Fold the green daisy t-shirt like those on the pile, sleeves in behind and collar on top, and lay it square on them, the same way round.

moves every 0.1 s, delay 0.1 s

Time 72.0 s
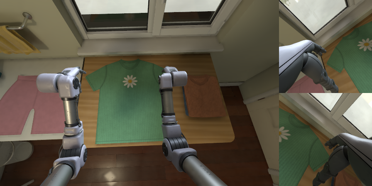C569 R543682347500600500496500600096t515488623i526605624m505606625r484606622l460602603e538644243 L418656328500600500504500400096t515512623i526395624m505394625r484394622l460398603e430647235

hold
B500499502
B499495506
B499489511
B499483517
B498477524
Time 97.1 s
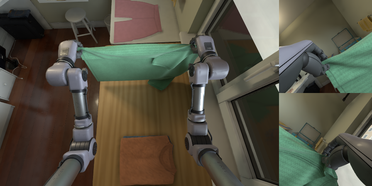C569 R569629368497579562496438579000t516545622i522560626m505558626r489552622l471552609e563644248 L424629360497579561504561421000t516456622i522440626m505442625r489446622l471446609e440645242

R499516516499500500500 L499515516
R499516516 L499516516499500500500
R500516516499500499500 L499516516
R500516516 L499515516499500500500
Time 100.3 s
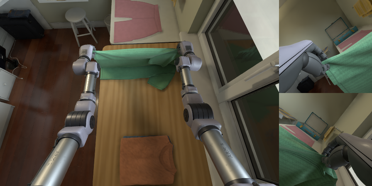C569 R567672397497585553496447585000t516545622i522560626m505558626r489552622l471552609e558623275 L422672389497585553504553415000t516456622i522440626m505442625r489446622l471446609e441627267

R501514486498500500500 L501515486
R501514486498500500500 L500514486498500500500
R502514486 L501514486
R502515485498500500500 L501514486498499500500r500502499
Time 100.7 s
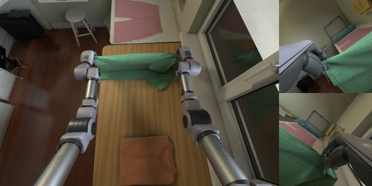C569 R568678391497586550495450586000t516545622i522560626m505558626r489552622l471552609e558629269 L422678383497586551504551414000t516456622i522440626m505442625r489446622l471446609e441632262

R501514485498500500500 L501514485
R501513486498500500500 L501514486498500499500
R500513486498500500500 L500513486
R501514486498500500500 L500513486498500500500
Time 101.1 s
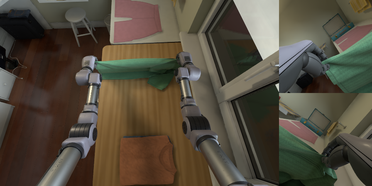C569 R568684385497588548495452588000t516545622i522559626m505558626r489552622l471552609e559634264 L423684377497587548505549413000t516456622i522440626m505442625r489447622l471446609e441637256

R501514485498500500500 L500514485m500510496
R501515485498500499500 L501514486498500500500
R501513486498500499500 L500515485498500500500
R501513486498500500500 L500513485498500500500t503473486m500510495l500501500
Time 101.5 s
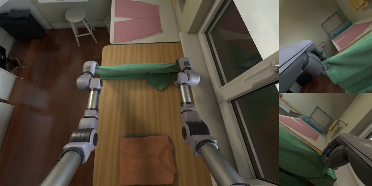C569 R568690378498589545495455589000t516545622i522559626m505558626r489552622l471552609e559638259 L423690371497589546505546412000t516456622i522440626m505443625r489447622l471446609e442640251

R501513485 L501513485498500500500
R501514485498500500500 L501514485498500500500
R501514486498500500500 L501514486498500500500i498521491
R501514486498500500500 L500514486498500500500m500511495
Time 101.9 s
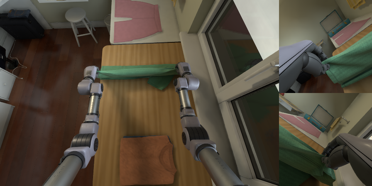C569 R569695372498590543495457590000t516545622i522559626m505558626r489552622l471552609e560641253 L423696364497590544505544410000t516456622i522440626m505442625r489447622l471447609e442643246

R501514484498500500500 L501513485498500500500
R501513485498500500500 L500514485498500500500r500502499
R501514485498500500500 L501514486498500499500
R501513486498500500500 L500514486498500499500
